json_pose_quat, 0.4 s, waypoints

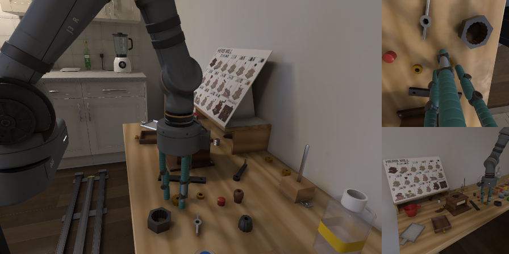R 427 -56 21, 0 0 -100, -82 -57 0, 42. Base. Camera 304 -489 381, 31 88 -36, 95 -31 4
{"arm": {"position": [0.427, -0.056, 0.021], "rotation": [0.001, 0.886, -0.464, 0.000], "gripper": 0.042}, "base": [0.000, 0.000, 0.000]}

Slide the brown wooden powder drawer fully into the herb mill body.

{"arm": {"position": [0.422, -0.013, 0.044], "rotation": [0.000, 0.933, -0.359, 0.001], "gripper": 0.018}}
